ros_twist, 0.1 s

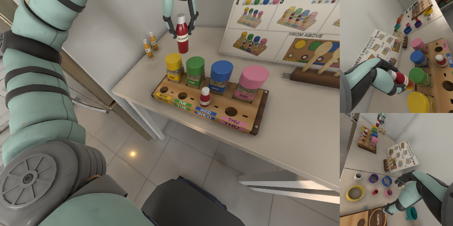R 505 -503 1091, 0 0 -100, 68 74 0, 64, tips 12 1 105, 18 78 105, 4 78 105. L 547 222 1002, 1 1 -100, -66 75 0, 25, tips 13 -20 104, 18 -58 106, 4 -57 105. Base. Head 33 40. Camera 252 46 1151, 35 42 -84, 51 -84 -20

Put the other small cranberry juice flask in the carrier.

right_twist: {linear: {x: 0.000, y: 0.000, z: 0.000}, angular: {x: 0.00, y: 0.00, z: 0.00}}
right_gripper: {position: 0.064}
right_thumb: {thumb_x: 0.000, thumb_y: 0.000, thumb_z: 0.000}
right_index: {index_x: 0.000, index_y: 0.000, index_z: 0.000}
right_middle: {middle_x: 0.000, middle_y: 0.000, middle_z: 0.000}
left_twist: {linear: {x: -0.196, y: -0.055, z: -0.135}, angular: {x: 0.01, y: -0.02, z: -0.60}}
left_gripper: {position: 0.010}
left_thumb: {thumb_x: 0.000, thumb_y: 0.000, thumb_z: 0.000}
left_index: {index_x: 0.000, index_y: 0.000, index_z: 0.000}
left_middle: {middle_x: 0.000, middle_y: 0.000, middle_z: 0.000}
cmd_vel: {linear: {x: 0.000, y: 0.000}, angular: {z: 0.00}}
head: {pan: 0.00, tilt: 0.00}
